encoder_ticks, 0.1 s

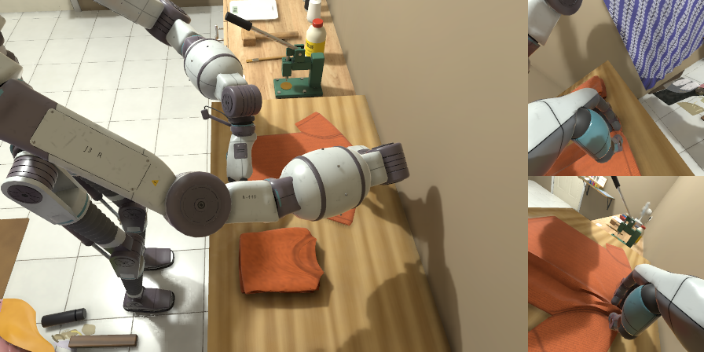R joints 59 18 -52 48 84 -72 -78, 779 -85 19, 0 0 -100, 0 100 0, 18, tips 23 43 150, 30 79 153, 6 83 153. L joints 41 29 -65 105 61 -61 -31, 460 -86 19, 1 -1 -100, 0 100 -1, 13, tips 23 -47 149, 30 -77 152, 6 -83 152. Torso joints 568. Base. Camera 485 -731 922, 4 60 -80, 100 -7 0
2723,2250,1458,2595,3009,1234,1165,18,23,43,150,30,79,153,6,83,153,2512,2377,1310,3243,2737,1357,1695,13,23,-47,149,30,-77,152,6,-83,152,568,0,0,2048

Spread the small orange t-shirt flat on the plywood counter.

2723,2247,1457,2587,3008,1235,1161,22,22,38,152,30,80,154,6,83,153,2512,2377,1309,3240,2737,1358,1694,19,22,-40,151,30,-79,153,6,-82,153,568,0,0,2048
